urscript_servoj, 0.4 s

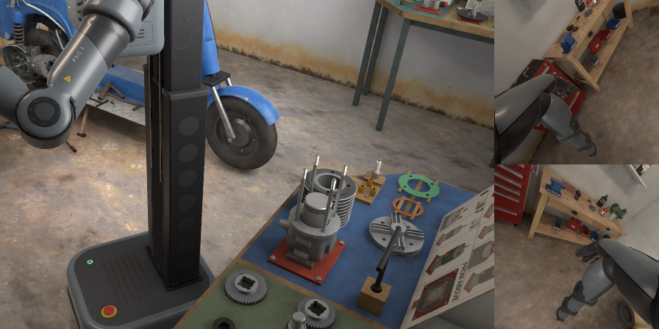R joints 45 104 -32 128 83 -63 48, 539 -319 401, 0 0 -100, 100 0 0, 96, tips 17 -13 122, 29 106 123, 6 107 125, -18 107 121. L joints 38 37 -19 117 32 -102 41, 593 183 336, 0 0 -100, -100 0 0, 96, tips 17 13 122, 29 -106 123, 6 -107 125, -18 -107 121. Torso joints 707. Base. Camera 366 1199 755, -44 -71 -55, -88 47 9
servoj([0.7869, 1.8206, -0.5646, 2.2262, 1.4469, -1.1033, 0.8329]) # right
rq_move(0) # right
set_thumb([0.017, -0.013, 0.122]) # right
set_index([0.029, 0.106, 0.123]) # right
set_middle([0.006, 0.107, 0.125]) # right
set_ring([-0.018, 0.107, 0.121]) # right
servoj([0.6582, 0.6430, -0.3399, 2.0493, 0.5550, -1.7881, 0.7197]) # left
rq_move(0) # left
set_thumb([0.017, 0.013, 0.122]) # left
set_index([0.029, -0.106, 0.123]) # left
set_middle([0.006, -0.107, 0.125]) # left
set_ring([-0.018, -0.107, 0.121]) # left
set_torso([0.707])
set_base([0.000, 0.000, 0.0000])

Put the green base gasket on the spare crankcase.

servoj([0.7887, 1.8159, -0.5646, 2.2274, 1.4428, -1.1075, 0.8364]) # right
servoj([0.6542, 0.6448, -0.3365, 2.0540, 0.5559, -1.7886, 0.7190]) # left
set_base([0.000, 0.000, 0.1742])
